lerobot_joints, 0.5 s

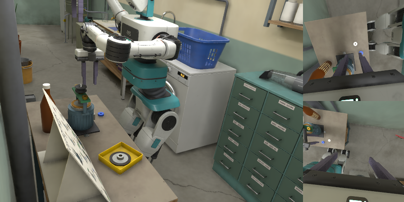R joints -17 131 54 101 136 -106 44, 340 -278 1206, 0 0 -100, 0 -100 0, 128. L joints 95 22 -88 112 96 -92 1, 361 39 945, 0 1 -100, -100 -1 0, 42. Torso joints 341. Base. Camera 699 1192 1432, -47 -77 -43, -87 48 11
{"right_j1.pos": -17.4, "right_j2.pos": 130.8, "right_j3.pos": 53.9, "right_j4.pos": 101.3, "right_j5.pos": 136.0, "right_j6.pos": -106.1, "right_j7.pos": 44.0, "right_grip.pos": 100, "left_j1.pos": 94.9, "left_j2.pos": 21.8, "left_j3.pos": -87.9, "left_j4.pos": 112.3, "left_j5.pos": 95.6, "left_j6.pos": -92.2, "left_j7.pos": 1.1, "left_grip.pos": 33, "t1.pos": 341.3, "forward.pos": 0.0, "left.pos": 0.0, "turn_left.pos": 0.0}

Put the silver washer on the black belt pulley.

{"right_j1.pos": -17.5, "right_j2.pos": 130.8, "right_j3.pos": 54.2, "right_j4.pos": 101.0, "right_j5.pos": 136.1, "right_j6.pos": -106.4, "right_j7.pos": 44.0, "right_grip.pos": 100, "left_j1.pos": 85.5, "left_j2.pos": 17.2, "left_j3.pos": -97.8, "left_j4.pos": 111.2, "left_j5.pos": 82.6, "left_j6.pos": -83.0, "left_j7.pos": 5.1, "left_grip.pos": 33, "t1.pos": 339.3, "forward.pos": 0.0, "left.pos": 0.0, "turn_left.pos": 0.0}
